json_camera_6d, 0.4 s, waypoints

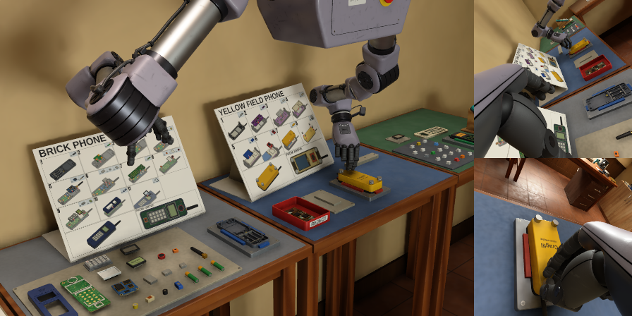R 362 22 1872, 3 93 36, 11 36 -93, 9, tips 15 33 124, 21 57 125, 5 57 125, -11 40 66, -27 37 60. L -208 -20 1388, 16 88 45, -64 45 -63, 96, tips 15 12 123, 26 -105 124, 5 -106 125, -16 -106 122, -40 -102 103. Base. Camera 767, -3 -93 -36
{"right": {"position": [0.362, 0.022, 1.872], "rotation": [0.993, -0.070, 0.095, 0.114, 0.357, -0.927], "gripper": 0.009, "thumb": [0.015, 0.033, 0.124], "index": [0.021, 0.057, 0.125], "middle": [0.005, 0.057, 0.125], "ring": [-0.011, 0.040, 0.066], "little": [-0.027, 0.037, 0.060]}, "left": {"position": [-0.208, -0.020, 1.388], "rotation": [0.752, 0.187, -0.632, -0.638, 0.446, -0.627], "gripper": 0.096, "thumb": [0.015, 0.012, 0.123], "index": [0.026, -0.105, 0.124], "middle": [0.005, -0.106, 0.125], "ring": [-0.016, -0.106, 0.122], "little": [-0.040, -0.102, 0.103]}, "base": [0.000, 0.000, 0.000]}

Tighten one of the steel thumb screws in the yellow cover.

{"right": {"position": [0.362, 0.022, 1.872], "rotation": [0.870, 0.155, -0.469, -0.493, 0.331, -0.805], "gripper": 0.000, "thumb": [0.016, 0.042, 0.122], "index": [0.021, 0.053, 0.124], "middle": [0.005, 0.053, 0.124], "ring": [-0.011, 0.040, 0.061], "little": [-0.027, 0.037, 0.057]}, "left": {"position": [-0.208, -0.020, 1.388], "rotation": [0.752, 0.187, -0.632, -0.639, 0.446, -0.627], "gripper": 0.096, "thumb": [0.015, 0.012, 0.123], "index": [0.026, -0.105, 0.124], "middle": [0.005, -0.106, 0.125], "ring": [-0.016, -0.106, 0.122], "little": [-0.040, -0.102, 0.103]}, "base": [0.000, 0.000, 0.000]}
